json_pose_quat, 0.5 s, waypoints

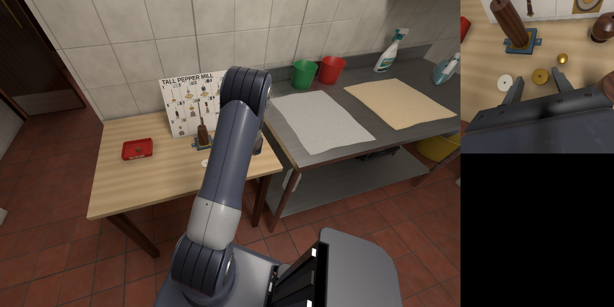R 206 -503 62, 62 -36 -70, -50 -87 0, 60. Camera -33 79 745, 23 -62 -75, -93 -35 0
{"arm": {"position": [0.206, -0.503, 0.062], "rotation": [0.100, 0.891, -0.239, 0.372], "gripper": 0.060}}

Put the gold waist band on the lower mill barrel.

{"arm": {"position": [0.222, -0.512, 0.017], "rotation": [0.103, 0.892, -0.238, 0.369], "gripper": 0.059}}
